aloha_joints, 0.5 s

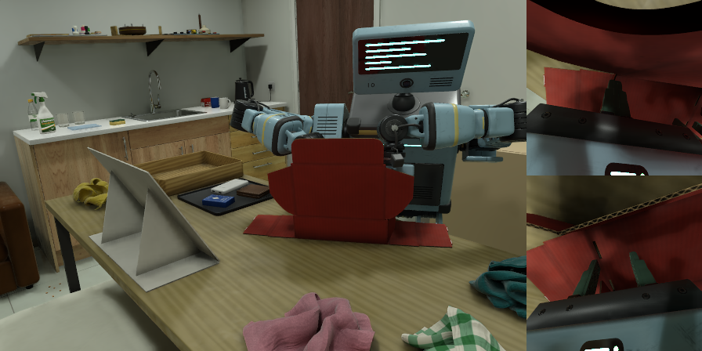R joints -28 131 63 118 -77 77 -118, 464 -232 29, 0 0 -100, -1 100 0, 51. L joints 141 11 -95 90 93 -85 79, 542 -12 87, 22 0 -98, 0 -100 0, 0. Torso joints 287. Base. Camera 1561 56 475, -90 -35 -27, -35 93 -6
[2.454, 0.184, -1.658, 1.564, 1.629, -1.492, 1.377, 0.00, -0.492, 2.282, 1.102, 2.054, -1.341, 1.352, -2.057, 0.46, 0.287, 0.000, 0.000, 0.000]

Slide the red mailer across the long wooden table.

[2.445, 0.183, -1.664, 1.565, 1.625, -1.485, 1.380, 0.00, -0.523, 2.286, 1.067, 1.894, -1.338, 1.347, -2.216, 0.10, 0.287, 0.000, 0.000, 0.000]
